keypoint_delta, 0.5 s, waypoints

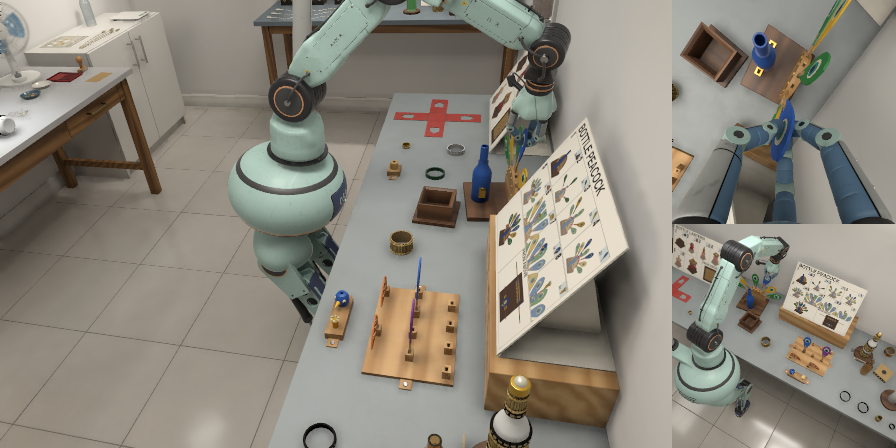R 410 624 1145, 1 97 25, 99 3 -13, 0, tips 0 -8 146, 5 5 146, -5 5 146. Base. Camera 1650, -4 59 81, 100 8 0

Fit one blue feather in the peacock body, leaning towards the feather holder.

R508502504481500503523500498t500522486i476484480m524485480 B500500500
